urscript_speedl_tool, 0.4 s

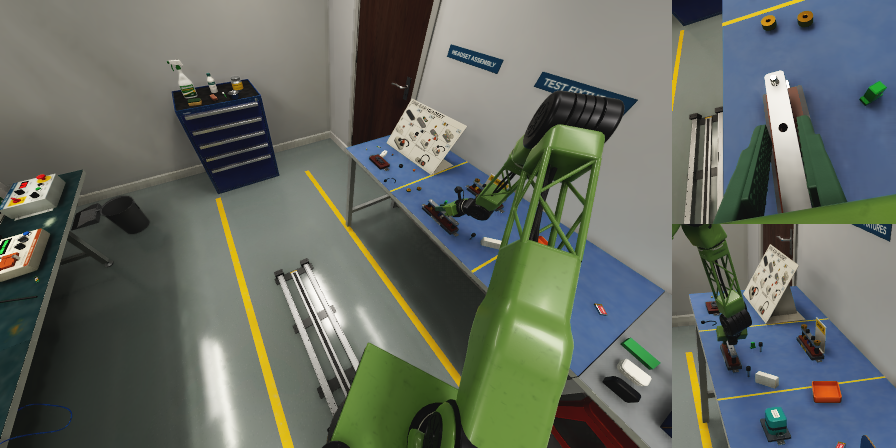R 519 836 822, -35 68 64, 88 1 47, 26. Base. Camera 892, 0 76 65, 100 0 0

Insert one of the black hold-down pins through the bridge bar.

speedl(in_tool([0.032, 0.000, -0.068, -0.05, -0.21, 0.15]), a=5)
rq_move(191)
set_base([0.000, 0.000, 0.000])
